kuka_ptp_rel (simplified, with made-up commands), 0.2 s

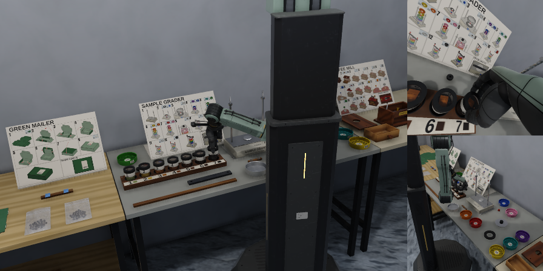R joints -77 -7 118 -38 -102 71, 277 321 91, 1 0 -100, 100 -9 1, 45, tips 19 23 148, 32 87 150, 7 87 149, -14 51 68. Torso joints 667. Base. Camera -1434 398 957, 91 -2 -42, -5 -100 -6

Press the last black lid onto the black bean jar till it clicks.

PTP_REL {A1 0.80, A2 -1.78, A3 1.19, A4 1.66, A5 4.53, A6 -5.05}
GRIP(30.4)
